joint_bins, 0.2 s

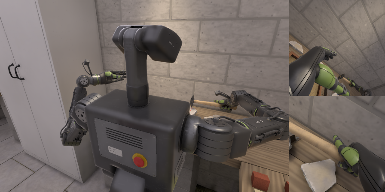R joints 78 41 -83 68 77 -42 27, 674 -220 56, 7 25 -97, 99 11 10, 0, tips 65 97 77, 22 34 65, 6 35 57, -11 33 52, -28 42 69. L joints 6 40 43 127 92 -68 74, 404 316 322, 35 -94 0, -93 -35 6, 96, tips 15 12 123, 21 -106 124, 4 -106 125, -13 -107 122, -28 -104 102. Torso joints 343. Base. Camera -376 -230 603, 81 43 -41, 46 -89 -2

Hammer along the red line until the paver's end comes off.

135 148 155 158 161 126 151 0 128 128 128 128 128 128 128 128 128 128 128 128 128 128 128 127 127 129 129 128 128 128 255 128 128 128 128 128 128 128 128 128 128 128 128 128 128 128 129 128 128 128
